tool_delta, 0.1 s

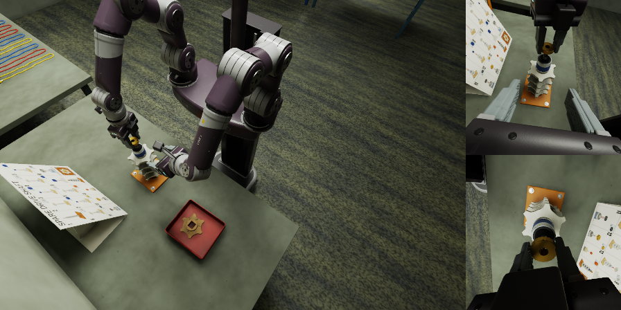R -357 717 489, 0 100 0, -28 0 -96, 38. L -224 668 390, -66 57 49, 59 0 81, 72. Base. Camera 1001, 4 85 52, 100 -4 0

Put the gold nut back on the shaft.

R500500503500500500463 L500500500
